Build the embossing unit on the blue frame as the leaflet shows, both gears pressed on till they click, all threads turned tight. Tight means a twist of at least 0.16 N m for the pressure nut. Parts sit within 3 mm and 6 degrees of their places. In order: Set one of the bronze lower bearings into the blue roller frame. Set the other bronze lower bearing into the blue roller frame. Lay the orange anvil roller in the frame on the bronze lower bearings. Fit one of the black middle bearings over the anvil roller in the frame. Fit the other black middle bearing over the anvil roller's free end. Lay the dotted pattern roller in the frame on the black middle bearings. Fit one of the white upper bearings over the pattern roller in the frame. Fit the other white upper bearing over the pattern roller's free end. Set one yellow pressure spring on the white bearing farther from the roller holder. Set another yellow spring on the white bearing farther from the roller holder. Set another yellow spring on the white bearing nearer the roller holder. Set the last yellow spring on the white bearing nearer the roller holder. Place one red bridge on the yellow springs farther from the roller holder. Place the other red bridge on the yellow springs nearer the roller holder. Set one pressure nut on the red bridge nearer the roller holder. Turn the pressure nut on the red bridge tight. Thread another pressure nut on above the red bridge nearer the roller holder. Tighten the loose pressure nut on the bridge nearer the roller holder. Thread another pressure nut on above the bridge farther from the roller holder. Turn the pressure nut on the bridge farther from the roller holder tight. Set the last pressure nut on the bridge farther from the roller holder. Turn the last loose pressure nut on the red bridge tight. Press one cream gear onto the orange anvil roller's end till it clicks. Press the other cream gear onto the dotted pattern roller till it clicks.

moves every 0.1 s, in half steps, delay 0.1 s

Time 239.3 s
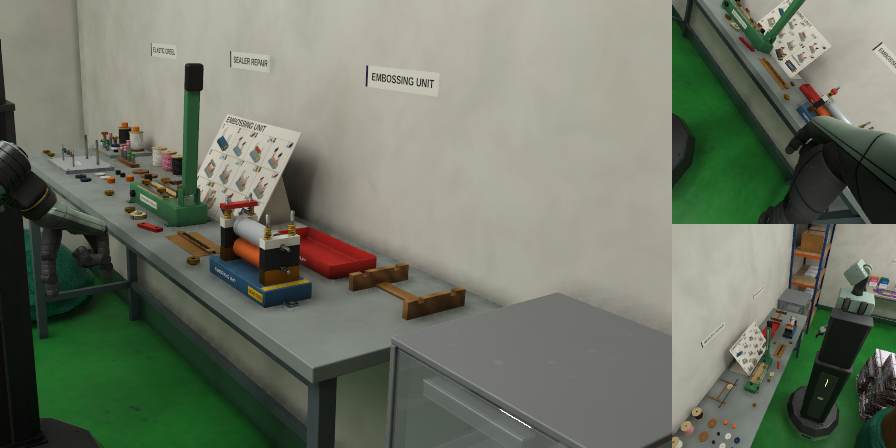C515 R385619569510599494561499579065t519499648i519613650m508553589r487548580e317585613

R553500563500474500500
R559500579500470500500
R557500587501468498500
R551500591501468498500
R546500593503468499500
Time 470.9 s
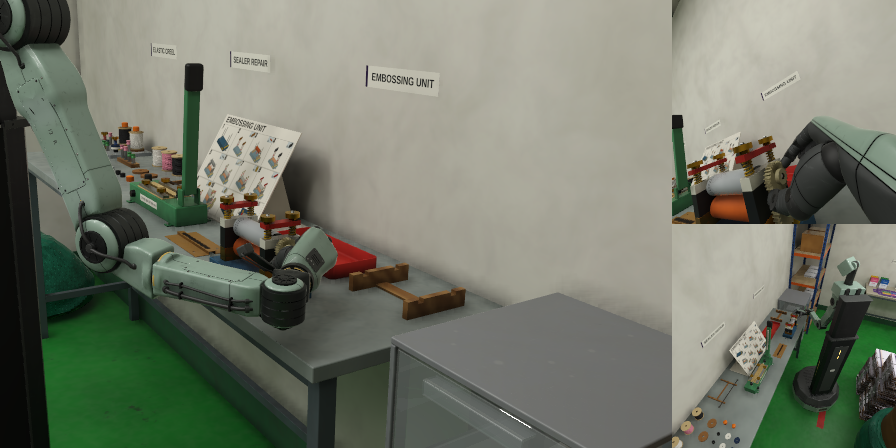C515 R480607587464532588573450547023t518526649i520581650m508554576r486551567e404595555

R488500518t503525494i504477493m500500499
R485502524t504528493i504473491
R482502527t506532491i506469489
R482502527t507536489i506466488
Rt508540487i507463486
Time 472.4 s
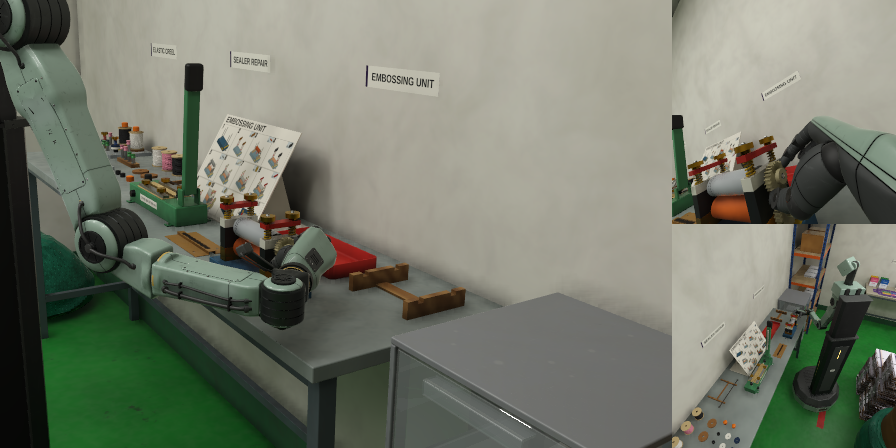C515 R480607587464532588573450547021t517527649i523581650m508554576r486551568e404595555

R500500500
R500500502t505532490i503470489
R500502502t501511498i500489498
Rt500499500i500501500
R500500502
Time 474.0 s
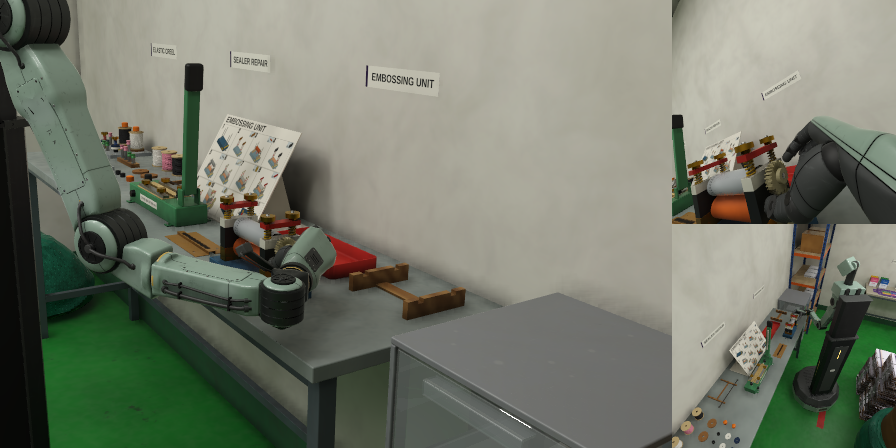C515 R480607587464532588573450547037t519517649i520595650m508552589r486548579e403595555

hold
hold
R509492477
R519484453
R526472438
R530460430
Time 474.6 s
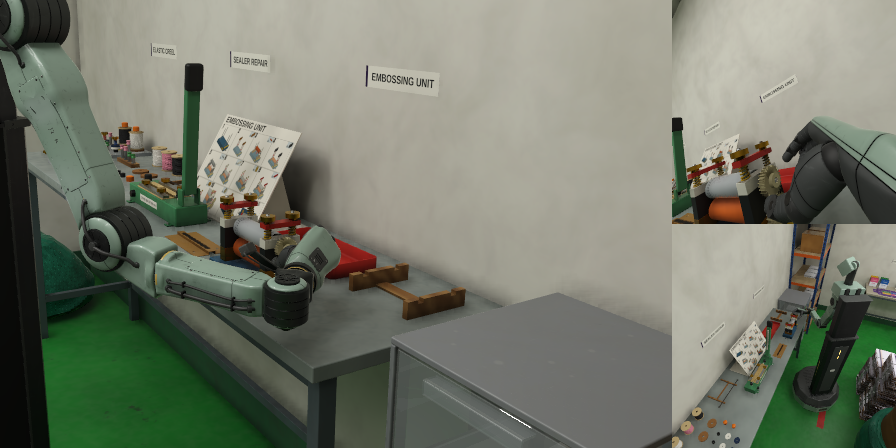C515 R483605580465532588573450547037t519518648i520595650m508553589r486548579e406594553

R528446438
R526436450
R519436465
R515446476
R508470489
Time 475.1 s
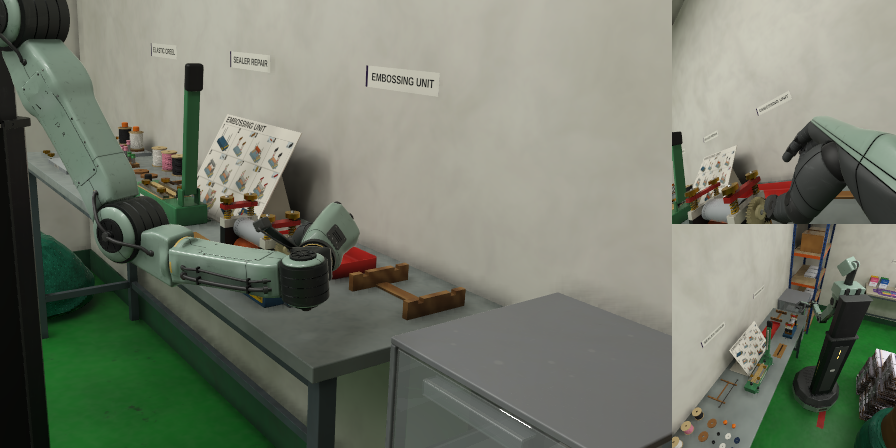C515 R490589566465532588573450547037t520518648i520595650m508553589r486548579e416587543

hold
hold
R500500500
hold
hold
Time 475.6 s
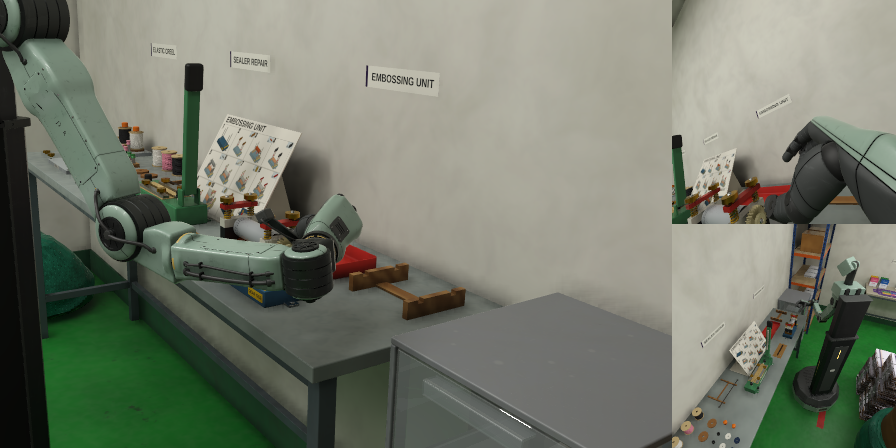C515 R490587565465532588573450547037t519518648i520595650m508553589r486548579e417586542

hold
hold
hold
hold
hold
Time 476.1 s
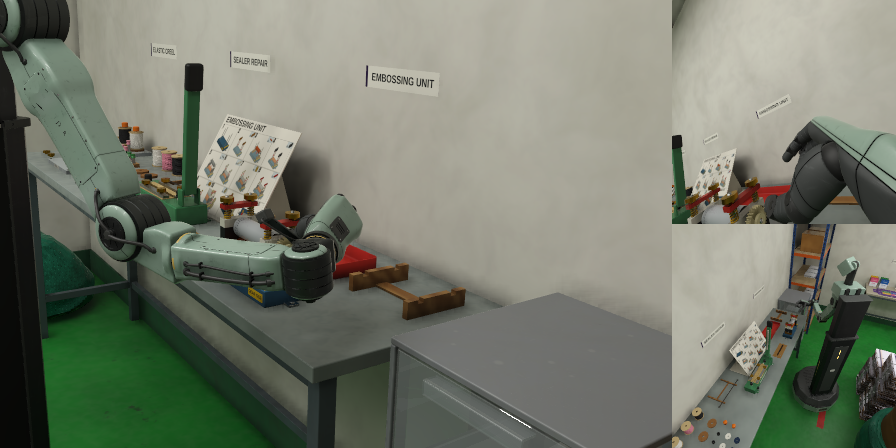C515 R490587565465532588573450547037t519518648i520595650m508553589r486548579e417585542

done
